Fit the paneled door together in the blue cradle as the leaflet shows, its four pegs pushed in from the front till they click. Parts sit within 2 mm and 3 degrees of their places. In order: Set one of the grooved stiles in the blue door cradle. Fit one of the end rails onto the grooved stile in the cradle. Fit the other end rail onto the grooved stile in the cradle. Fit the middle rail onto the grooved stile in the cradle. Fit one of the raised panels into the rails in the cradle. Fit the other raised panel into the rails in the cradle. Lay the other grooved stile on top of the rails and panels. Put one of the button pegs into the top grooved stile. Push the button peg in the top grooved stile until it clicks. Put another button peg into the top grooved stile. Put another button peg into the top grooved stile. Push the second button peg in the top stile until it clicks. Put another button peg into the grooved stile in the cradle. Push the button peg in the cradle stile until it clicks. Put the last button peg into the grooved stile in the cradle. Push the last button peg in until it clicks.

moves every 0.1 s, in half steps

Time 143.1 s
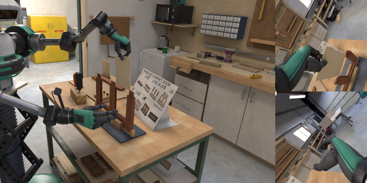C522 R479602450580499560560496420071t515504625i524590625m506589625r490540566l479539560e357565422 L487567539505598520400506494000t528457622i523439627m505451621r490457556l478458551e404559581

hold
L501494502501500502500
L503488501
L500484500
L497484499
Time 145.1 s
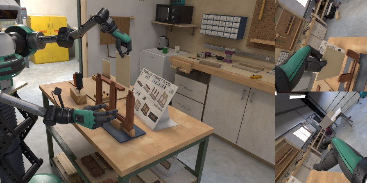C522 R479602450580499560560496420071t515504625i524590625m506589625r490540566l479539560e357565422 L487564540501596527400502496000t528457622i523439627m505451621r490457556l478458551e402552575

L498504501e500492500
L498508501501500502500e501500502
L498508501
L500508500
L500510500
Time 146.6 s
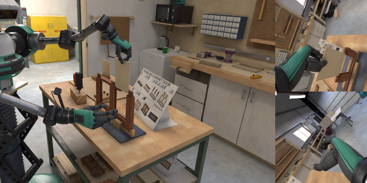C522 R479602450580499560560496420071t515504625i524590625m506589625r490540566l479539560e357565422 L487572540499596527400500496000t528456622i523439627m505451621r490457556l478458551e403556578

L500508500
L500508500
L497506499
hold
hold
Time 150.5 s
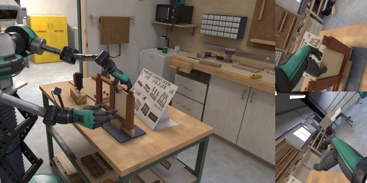C522 R479602450580499560560496420071t515504625i524590625m506589625r490540566l479539560e357565422 L487616540499596527400500496033t518477624i523427626m506430624r490459563l478461556e403581585

Lr500500502
Ll500500502
Lr500500502
hold
L500492500
L500480500
L498466501
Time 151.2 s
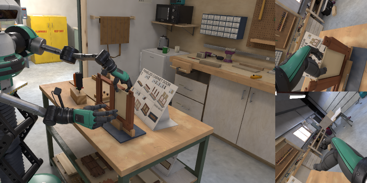C522 R479602450580499560560496420071t515504625i524590625m506589625r490540566l479539560e357565422 L487614540499596527400500496035t515478624i523428626m506429625r490459566l479461559e403580585

L498456501
L500454500
L500460500
L500474500
hold
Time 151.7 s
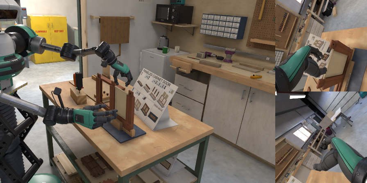C522 R479602450580499560560496420071t515504625i524590625m506589625r490540566l479539560e357565422 L487604540499596527400500496035t515478624i523428626m506429625r490459566l479461559e404575585

hold
hold
hold
hold
B495504496
B487510488
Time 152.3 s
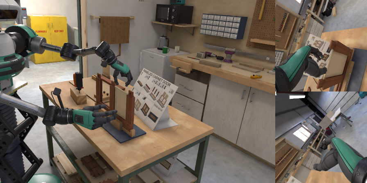C522 R478603449580499559559496420071t515504625i524590625m506589625r490540566l479539560e356565422 L487604539499596527400500497035t515478624i523428626m506429625r490459566l479461559e403575585

B478517479
B470524472
B464529467
B460532463
B459534461
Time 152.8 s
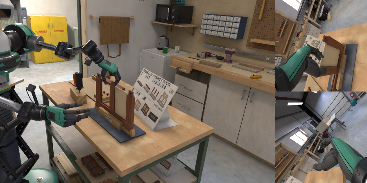C522 R450602449587499550550496413071t515504625i524590625m506589625r490540566l479539560e329565434 L469603537502596527400500509035t515478624i523428626m506429625r490459566l479461559e394575591

B459534461
B461532463
B466528467
B472522473
B480516480
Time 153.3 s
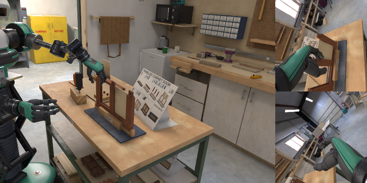C522 R422601453592499539539495408071t515504625i524590625m506589625r490540566l479539560e299565453 L452603538506596526402500521035t515478624i523428626m506429625r490459566l479461559e383575600

B488509489
hold
hold
hold
hold
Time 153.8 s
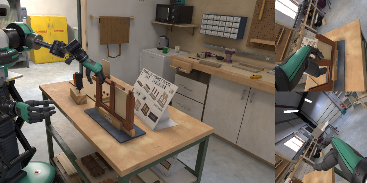C522 R421602452593499538537496407071t515504625i524590625m506589625r490540566l479539560e295565456 L451604536506596527402500522035t515478624i523428626m506429625r490459566l479461559e382575601

hold
hold
hold
hold
hold
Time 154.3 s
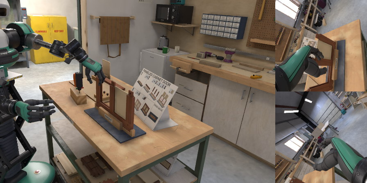C522 R420602452593499538538496407071t515504625i524590625m506589625r490540566l479539560e295565456 L451604537506596527402500522035t515478624i523428626m506429625r490459566l479461559e382575602

hold
L501496523499498503500
L504492549496498506500
L509490575492496507500
L510488592492496509500
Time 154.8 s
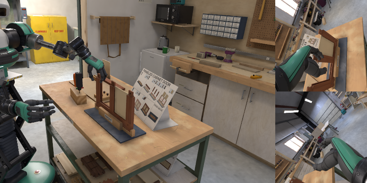C522 R420602452593499538538496407071t515504625i524590625m506589625r490540566l479539560e295565456 L452602548502597523402497520035t515478624i523428626m506429625r490459566l479461559e384578610

L511488602491494511500
L511486606491494511500
L509486609491494511500
L507488609491492511500e499504583
L507490609491492511500e494500582
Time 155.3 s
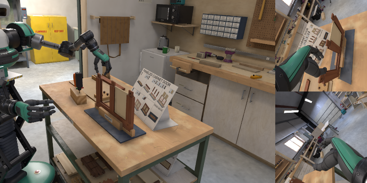C522 R420602452593499538538496407071t515504625i524590625m506589625r490540566l479539560e295565456 L454599576491599514402489515035t515478624i523428626m506429625r490459566l479461559e385581633

L507490609491492510500
L506494610491492510500
L506494610491490510500
L504494611491490510500
L503494609490490508500
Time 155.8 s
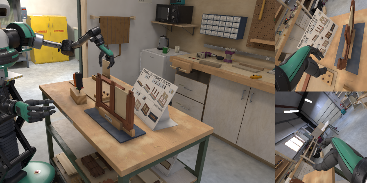C522 R420602452593499538538496407071t515504625i524590625m506589625r490540566l479539560e295565456 L455597606483598504402482508035t515478624i523428626m506429625r490459566l479461559e381582653

L503496609492488507500
L502496611491488505500
L502498611493488504500
L501498609493488504500
L499498610492488503500
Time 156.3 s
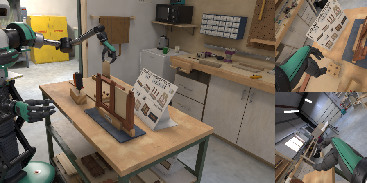C522 R420602452593499538538496407071t515504625i524590625m506589625r490540566l479539560e295565456 L455597635478597494402478499035t515478624i523428626m506429625r490459566l479461559e373581669

L497498611494486502500e465482552
L497500609494486502500e465480548
L497502609496486499500
L497504609497486499500
L495504609497484499500
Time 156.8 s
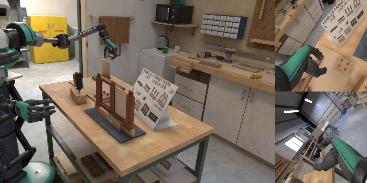C522 R420602452593499538538496407071t515504625i524590625m506589625r490540566l479539560e295565456 L454597664480597487403478487035t515478624i523428626m506429625r490459566l479461559e364576681

L493504610497484497500
L492504608499484496500
L492506608501484496500
L490508607502484493500
L488508608502484493500
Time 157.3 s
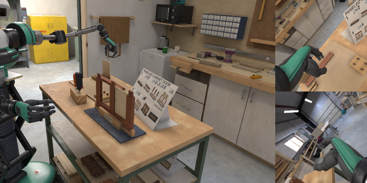C522 R420602452593499538538496407071t515504625i524590625m506589625r490540566l479539560e295565456 L452599693486598483405482473035t515478624i523428626m506429625r490459566l479461559e355571689

L488510608504484492500
L487512606506484492500
L485514606508484491500
L485514604509484490500
L483516605509484489500
